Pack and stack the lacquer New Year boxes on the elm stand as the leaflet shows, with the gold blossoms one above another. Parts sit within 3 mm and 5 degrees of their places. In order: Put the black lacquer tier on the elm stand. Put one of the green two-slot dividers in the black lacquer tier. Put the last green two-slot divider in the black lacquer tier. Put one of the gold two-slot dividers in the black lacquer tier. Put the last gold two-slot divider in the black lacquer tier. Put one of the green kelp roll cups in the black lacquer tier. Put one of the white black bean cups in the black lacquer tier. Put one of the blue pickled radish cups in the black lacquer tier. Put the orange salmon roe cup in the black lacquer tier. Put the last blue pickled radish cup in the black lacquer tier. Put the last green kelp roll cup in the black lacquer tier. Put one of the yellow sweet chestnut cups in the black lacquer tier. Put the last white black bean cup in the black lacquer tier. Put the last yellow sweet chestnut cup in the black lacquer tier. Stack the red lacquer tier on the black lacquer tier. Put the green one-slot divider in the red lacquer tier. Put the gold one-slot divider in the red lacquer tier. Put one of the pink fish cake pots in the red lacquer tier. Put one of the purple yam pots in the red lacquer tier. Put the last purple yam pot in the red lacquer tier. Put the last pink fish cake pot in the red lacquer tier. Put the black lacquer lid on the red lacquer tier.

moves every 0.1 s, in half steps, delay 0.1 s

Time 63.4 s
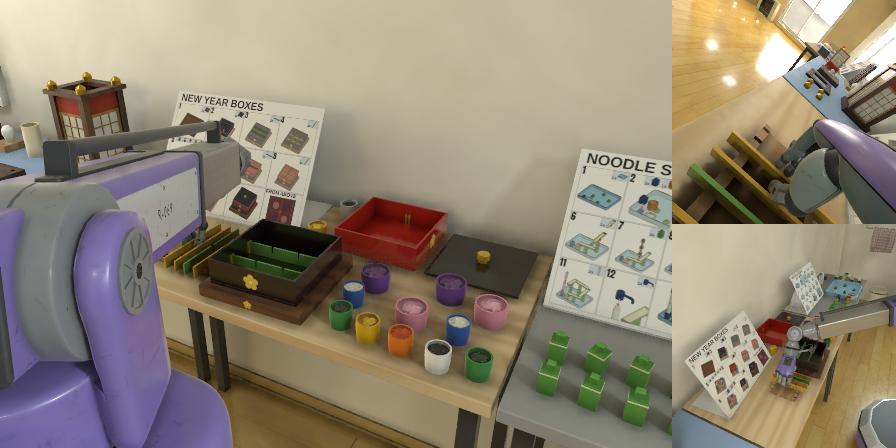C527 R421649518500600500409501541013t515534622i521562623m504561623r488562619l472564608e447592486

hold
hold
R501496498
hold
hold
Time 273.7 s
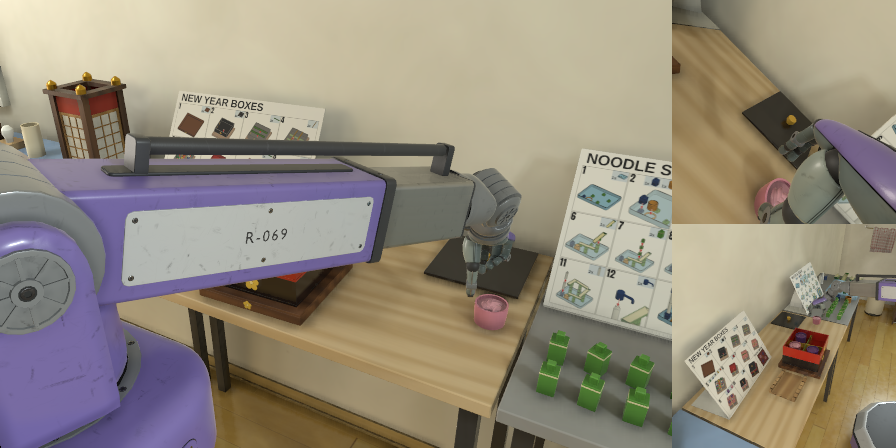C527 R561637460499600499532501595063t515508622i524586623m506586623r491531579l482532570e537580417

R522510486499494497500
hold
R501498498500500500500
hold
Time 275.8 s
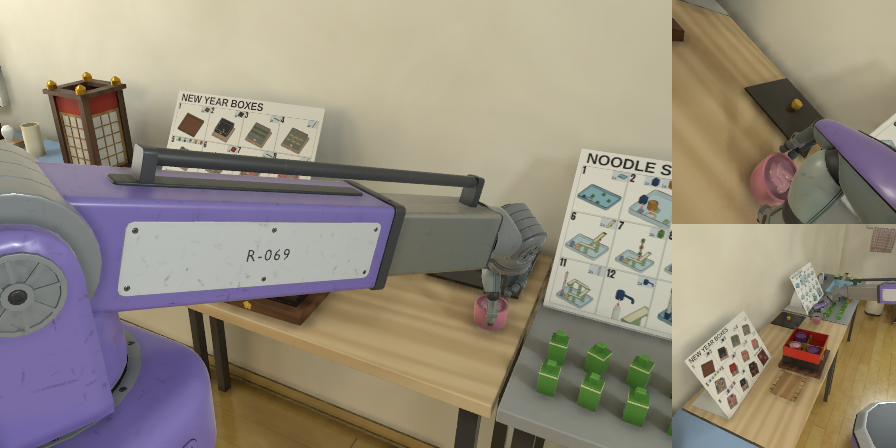C527 R567647457500600499526501596068t515506622i524589623m506590623r491531579l482532570e544589415

hold
Ri500495500m500495500
Ri500495500m500495500
hold
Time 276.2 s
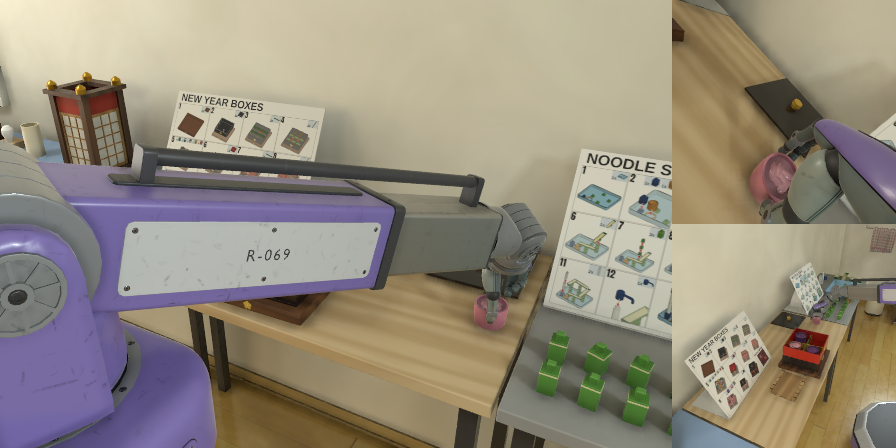C527 R567647457500600499526501596058t515512622i524584623m506584623r491531579l482532570e544589415

Rt500502500
Rt500502499
Rt500508499i499496500m500496499r500499497l501500498
Rt501513498i499493500m500493499r500499496l502499496
R498488499t501514498i499492500m500492498r500499496
R496470498t501515498i499490500m500491499r500499496l502499496
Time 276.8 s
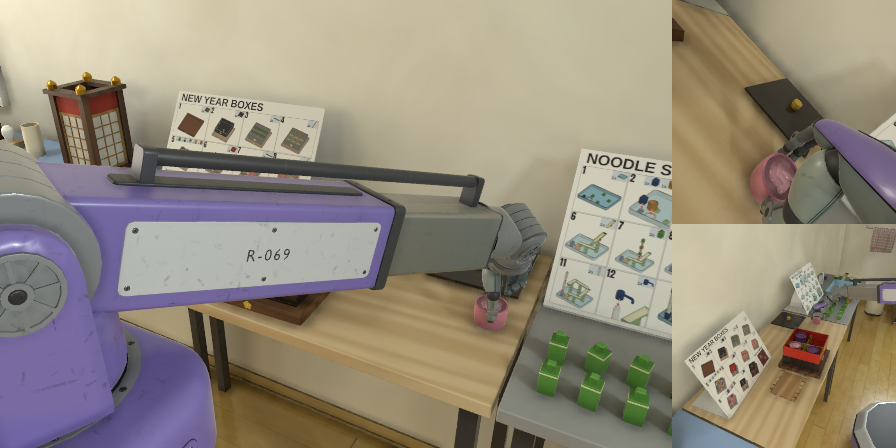C527 R567647457500600499526501596052t515513622i524580623m506580623r491530576l483532568e544589415

R484450502500496500500r500499496l501499496
R460434506500492500500r500499496l501499496
R435428512500488500500t501516497i499492499m500492498r500499496l501499496
R418436516500484500500r500499496l501500496
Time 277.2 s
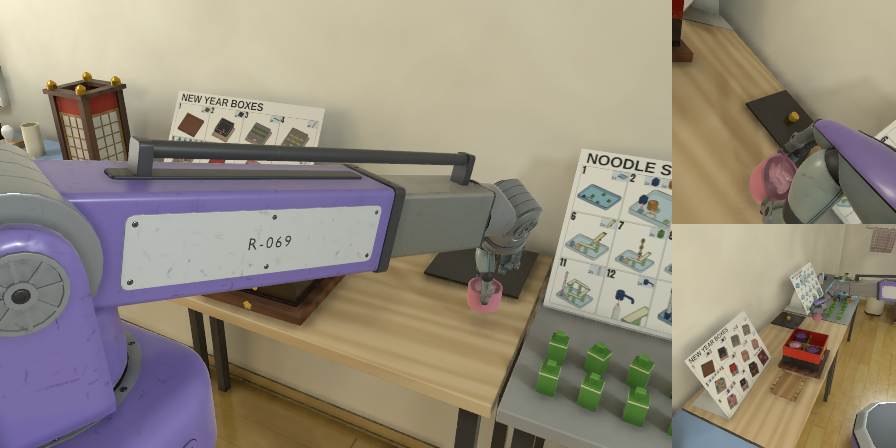C527 R562636458501600499523501597051t515513622i524579623m506579623r492529572l484530563e541582416

R409444518499482502500t501515497r500499496
R401450519499482502500t500512498i500493500m500493499r500499496l500500498
R399452520502482501500t500509499i500494500m500495499r500499496l500500498
R399456520502480501500t500507499i500495500m500496499l500501499
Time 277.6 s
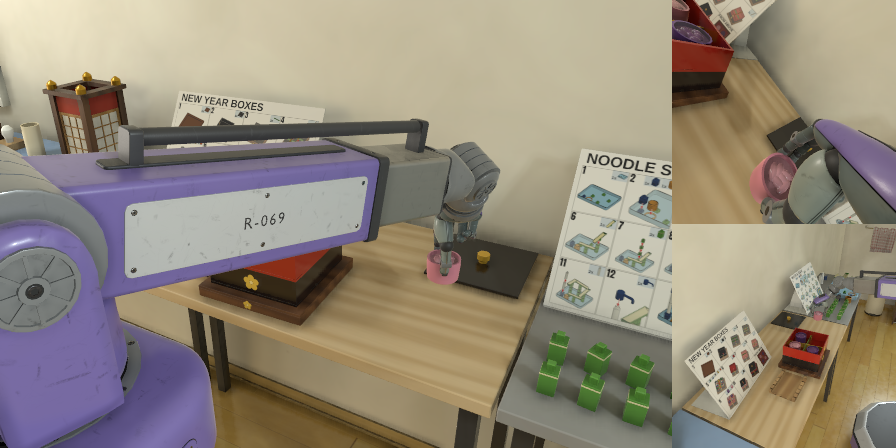C527 R545626462501600499512501599051t515513622i524580623m506580623r492528569l484530559e527571418

R399460520501480503500t500506499r500501498l500501500
R396462521499480502500i499496500l500501502
R396464521499480502500
R396464521501480503500t500508499i499495500
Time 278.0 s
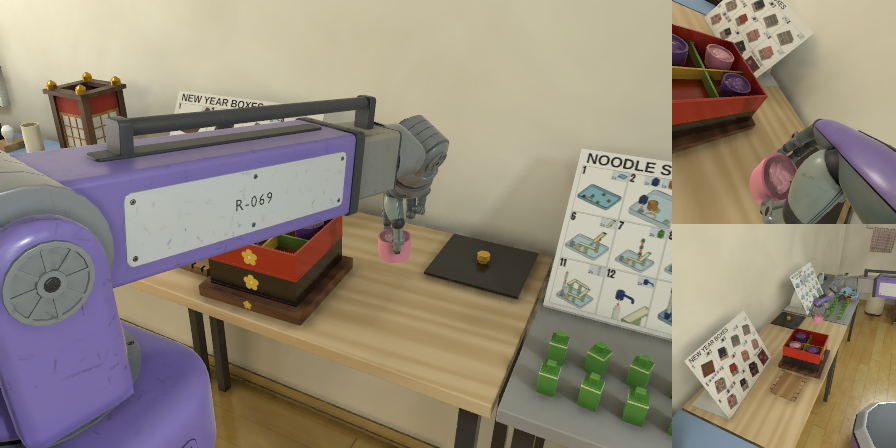C527 R524618466501600499498501600052t515513622i524580623m506580623r492528566l483531558e511564420

R397468519501480503500t500510498i499493499m500494499r500501498
R396470521502480501500t500511498m500493499r500500497l501500500
R394472520500480500500t501512498l501500499
R394476520499480502500t501510499m500494499r500500497
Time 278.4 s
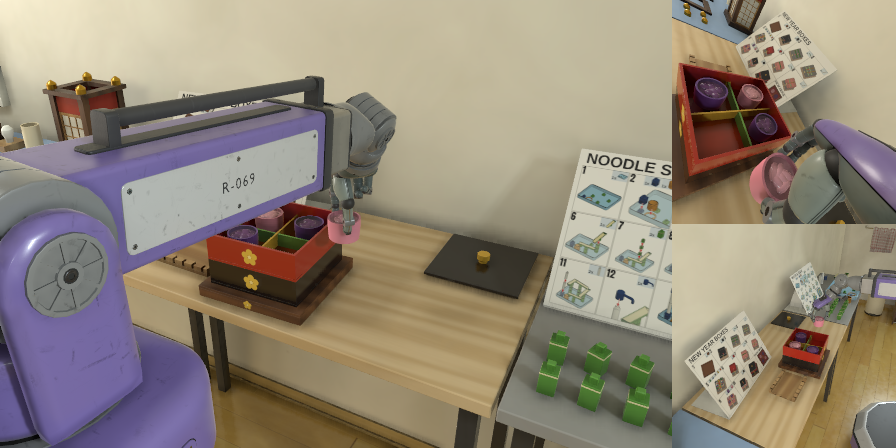C527 R499611471501600499482501598052t515513622i524580623m506580623r492529566l483531558e496559423

R399484520501480503500t500508499i500495500m500495499
R409496518501482503500t500506499m500496499l500500501
R431510513501486503500t500505499i500496500r499501500l500500503
R459522508r499501501l500500504
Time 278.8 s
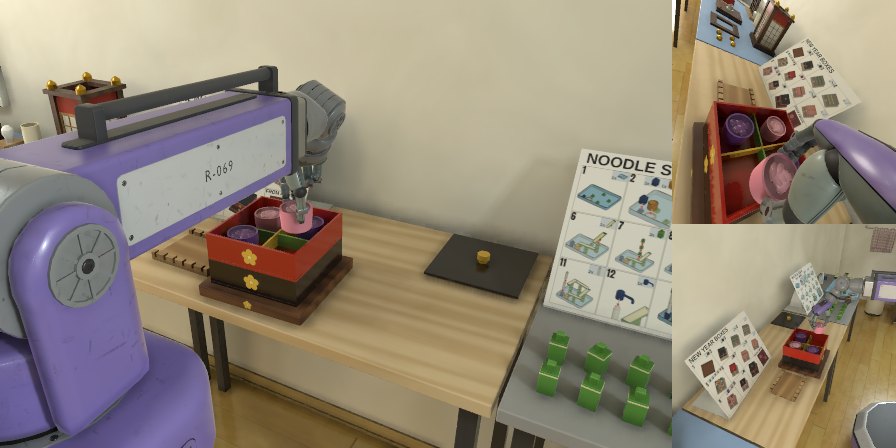C527 R479608475501600499469501595052t515513622i524580623m506580623r492529565l483531557e481556427

R480522504499496502500t500504499i499496500m500497500r499501502l501500504
R493510501500498500500r500500502l501500504
R499502497
Rr500500501l500500503
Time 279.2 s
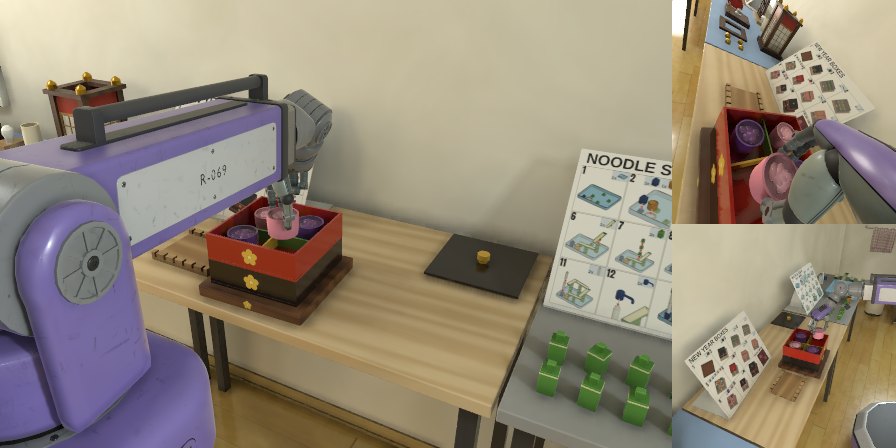C527 R475612476501600499466501594053t515513622i524581623m506581623r492530568l483531560e478559429

hold
hold
Rt500505499m500496499r500500499
Rr500500498l501500500
R503498499m500495499
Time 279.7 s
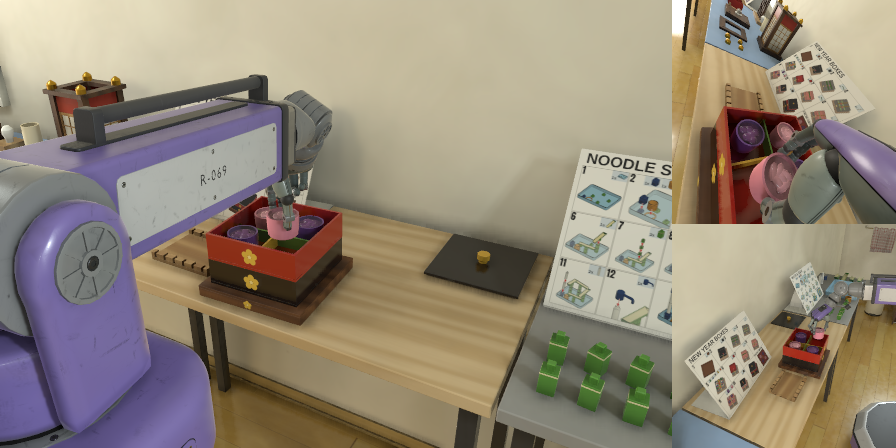C527 R475612476501600499466501594052t515513622i524581623m506581623r492530570l483531562e478559428

hold
Rt500506499i499495500r500500497l501500499
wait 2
R502518496
R502538496t500507499r499500498l501500500
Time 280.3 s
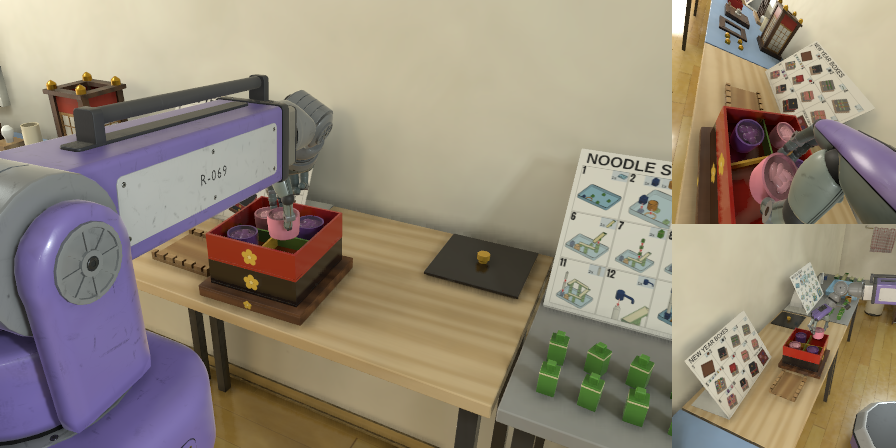C527 R475612476501600499466501594052t515513622i524581623m506580623r492530568l483531561e478559429

R501550498501500498500i500494500r499500497l501500499
R501550498
R501544498
R501534498
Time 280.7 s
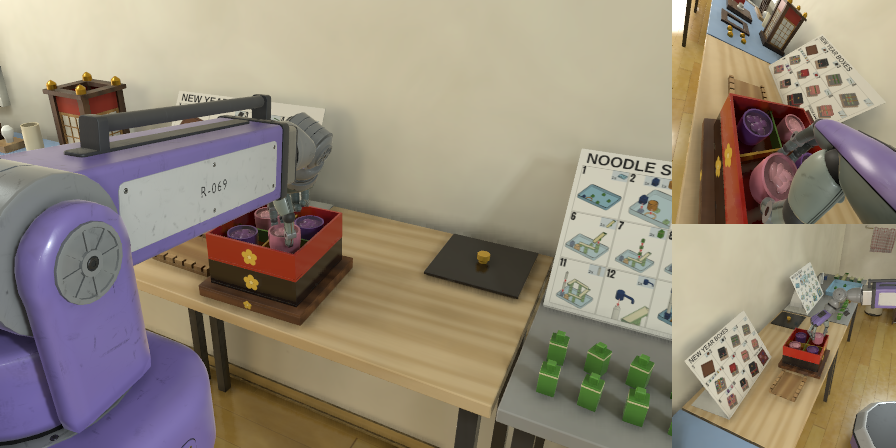C527 R475622476502600499466501594052t515513622i524580623m506580623r492529566l483531559e478567428

R501518498
hold
hold
R501500498500502500500t500504500i500497500m500497500r500500499l501500500
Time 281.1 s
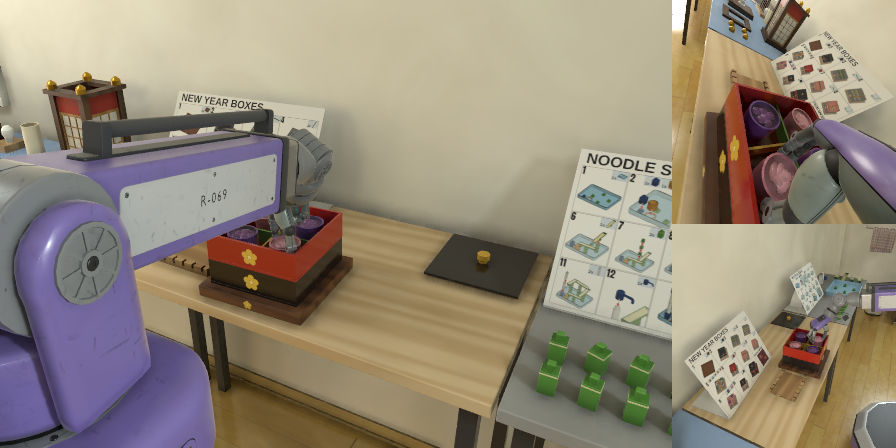C527 R475627476502600499466501594052t515513622i524580623m506580623r492529566l483531559e478571429

R501500498500504500500t500499500i500499500m500499500r500500501l500500501
R501500498500506500500i500501500m500501500r499500500l500500501
R501500498500506500500r499500500l501500500
R501500498500506500500t500499500i500502500m500502500r500500499l501500500
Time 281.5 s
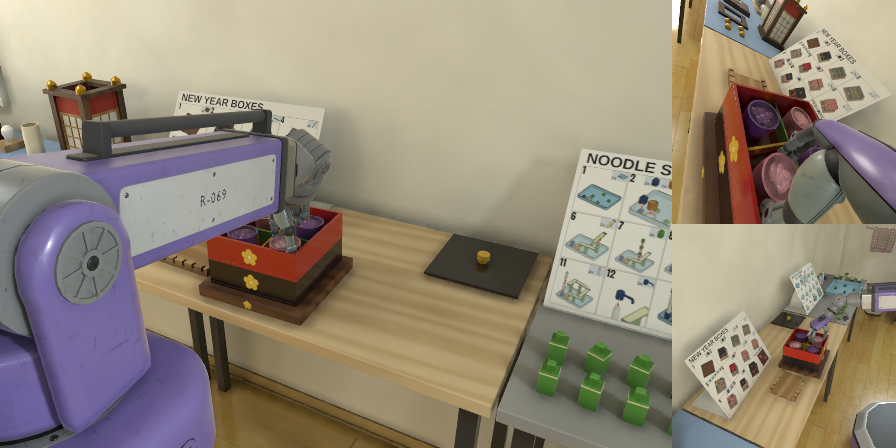C527 R475627476502600499469501595055t515512622i525581623m506581623r492529567l482530559e477571428

hold
R501496498t500495500i500504500m500504500
R501492498500498500500
R501480498t500498500i500504500m500503500r500500503l500501504
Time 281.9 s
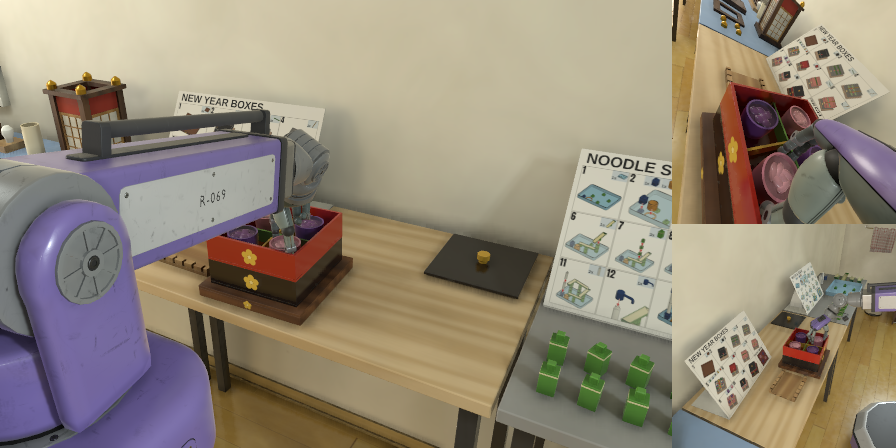C527 R475627476502600499471501596058t515510622i525583623m506583623r492529567l483530559e477571428

R503466499i499502500r499501507l500501505
R512452503500502500500t500501500m500501500r499501507
R528448506500504500500r499501507l500500506
R555458514502508501500r500501503l500500505
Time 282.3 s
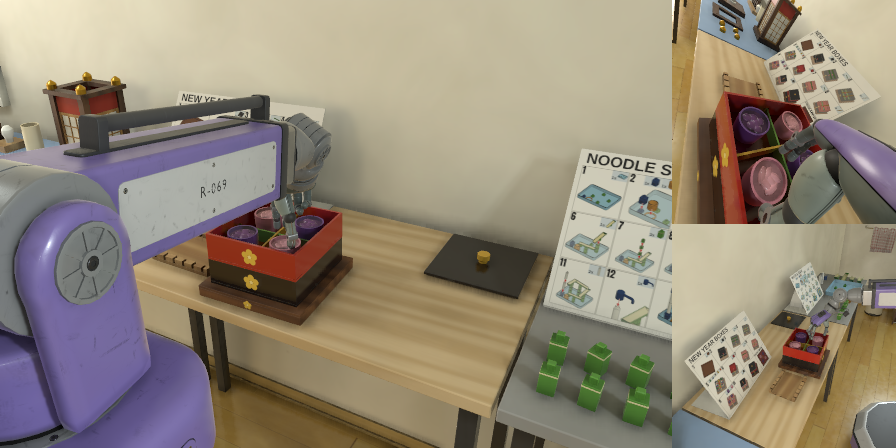C527 R477619476502600499471501596064t515508622i524587623m506586623r491530573l482531564e477566428

R579474520502512501500r500501503l500501502
R596492526500518500500l500501502
R606502528500522500500l500501502
R608512529500526500500r500500501l500501503
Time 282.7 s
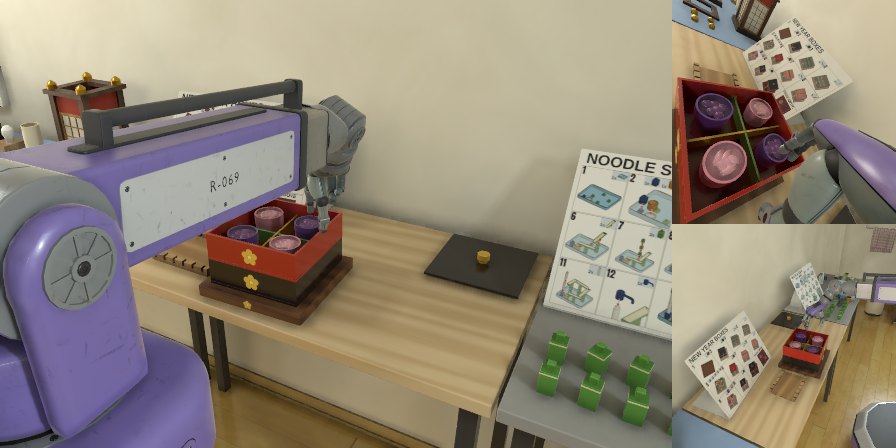C527 R491615480501600499479501598064t515508622i524587623m506586623r491531577l482532567e488561432

R608518529500526500500
R606522528501526498500
R606524528501526498500l500500501
R606526528501526498500
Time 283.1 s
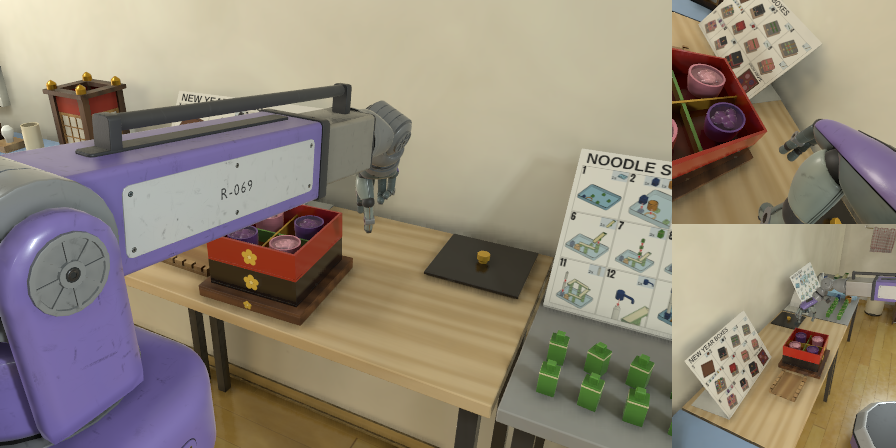C527 R516619488500600499499501600064t515508622i524587623m506586623r491531578l482532570e504565439

R604528527501526498500
R604528527501526498500
R604530527501524498500
R604532527501524498500
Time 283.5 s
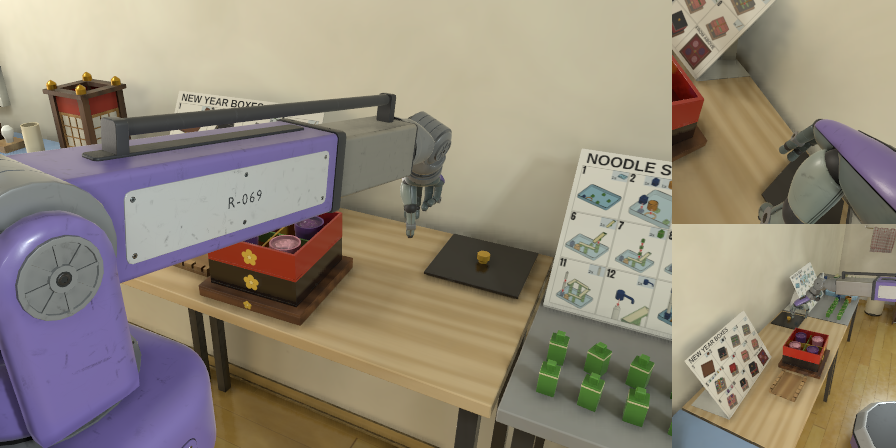C527 R538625494500600499518501598064t515508622i524587623m506586623r491531578l482532570e519570445

R602534526501526498500
R601534528501526498500
R598536526501524498500
R594538525501522498500
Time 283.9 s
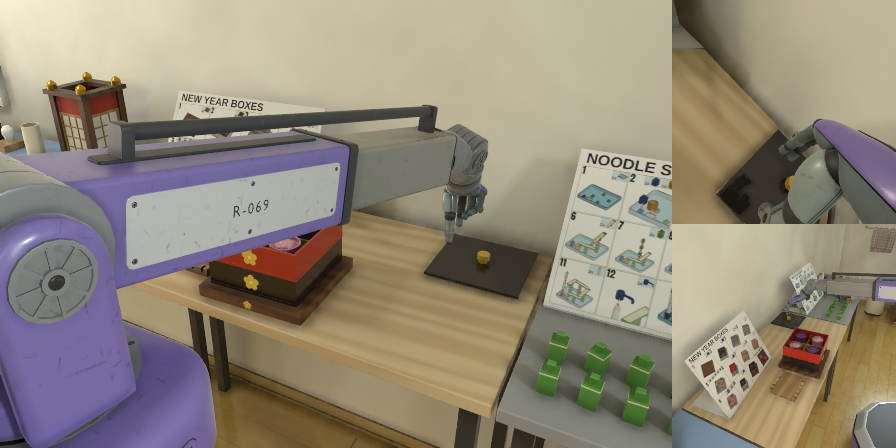C527 R559632500499600499535501594064t515508622i524587623m506586623r491531578l482532570e535576453

R584542523501522498500
R561540516501516498500
R536532507501510498500
R516518503
